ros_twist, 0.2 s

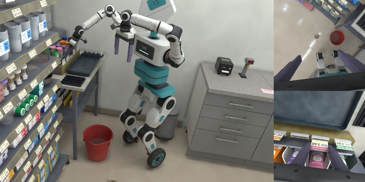R 488 -602 133, 30 -30 -91, 71 70 0, 59. L 428 107 381, 0 0 -100, 0 -100 0, 128. Base. Camera 1307 1252 952, -59 -64 -49, -78 62 12

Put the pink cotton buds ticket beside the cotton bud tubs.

right_twist: {linear: {x: 0.001, y: 0.006, z: -0.041}, angular: {x: 0.00, y: 0.00, z: 0.00}}
right_gripper: {position: 0.054}
left_twist: {linear: {x: 0.000, y: 0.000, z: 0.000}, angular: {x: 0.00, y: 0.00, z: 0.00}}
left_gripper: {position: 0.128}
cmd_vel: {linear: {x: 0.000, y: 0.000}, angular: {z: 0.00}}
